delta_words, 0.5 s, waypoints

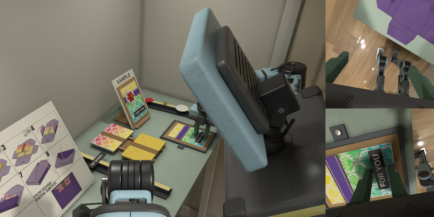R 204 773 1058, -1 100 1, 90 1 -43, 29. L -27 587 383, 0 100 0, 15 0 99, 110. Base. Camera 795, 3 53 85, 100 -6 0

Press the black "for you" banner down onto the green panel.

R right 1 up 7 tipaway 0 open 1 L right 0 B500500500
